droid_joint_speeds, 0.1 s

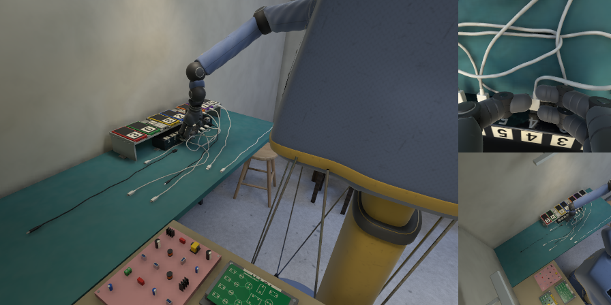R joints 85 42 -119 105 -58 -29 64, 737 -284 31, 27 -12 -96, 7 99 -10, 5, tips 0 -15 160, 15 10 160, -15 15 161. Torso joints 849. Base. Camera -7 686 629, 40 -77 -49, -87 -49 5

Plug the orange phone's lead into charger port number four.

[0.01, -0.18, -0.03, -0.06, -0.28, -0.06, 0.23, 1.00, 0.000, 0.000, 0.000, 0.000, 0.000, 0.000, 0.000, 0.000, 0.000, 0.000, 0.000, 0.000, 0.00]
